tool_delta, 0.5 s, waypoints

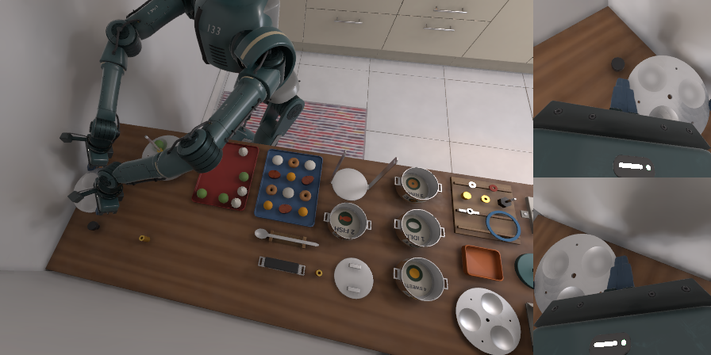R -680 758 362, -65 70 -28, -40 -1 92, 0. L -603 756 199, -63 71 -31, -43 1 90, 0. Base. Camera 833, -5 93 37, 100 6 0

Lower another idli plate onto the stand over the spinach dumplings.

R551493445502500500501 L551508447498500500500 B500500500
